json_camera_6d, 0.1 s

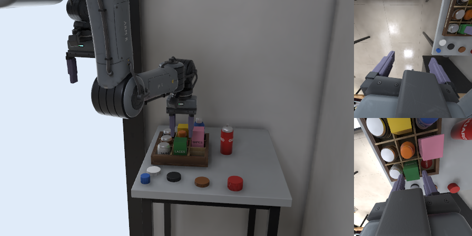R 16 48 1150, 0 93 36, 99 4 -10, 48. L -270 -117 1066, 0 94 35, 96 10 -26, 94. Base. Camera 555, 0 -94 -35
{"right": {"position": [0.016, 0.048, 1.150], "rotation": [0.110, -0.356, 0.928, 0.994, 0.040, -0.102], "gripper": 0.048}, "left": {"position": [-0.270, -0.117, 1.066], "rotation": [0.281, -0.339, 0.898, 0.960, 0.098, -0.263], "gripper": 0.094}, "base": [0.000, 0.000, 0.000]}

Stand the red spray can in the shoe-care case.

{"right": {"position": [0.043, 0.030, 1.154], "rotation": [0.197, -0.347, 0.917, 0.980, 0.070, -0.185], "gripper": 0.058}, "left": {"position": [-0.269, -0.117, 1.066], "rotation": [0.281, -0.339, 0.898, 0.960, 0.098, -0.263], "gripper": 0.094}, "base": [0.000, 0.000, 0.000]}
